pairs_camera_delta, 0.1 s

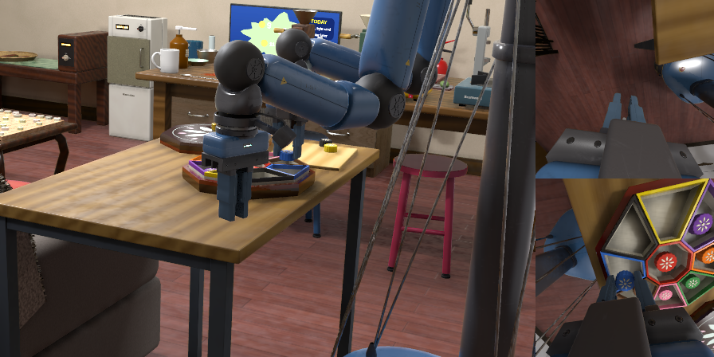R 42 -59 1757, -5 96 26, -93 -14 33, 33. L -53 49 1262, -5 96 26, 72 -15 68, 16. Base. Camera 480, 5 -96 -26

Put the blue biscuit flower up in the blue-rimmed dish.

R: position x=-1 y=+7 z=+2 rotation rx=-0.3 ry=+0.1 rz=+0.0 grip=-1 | L: position x=+0 y=+0 z=+0 | base forward=+0 left=+0 turn_left=+0.0
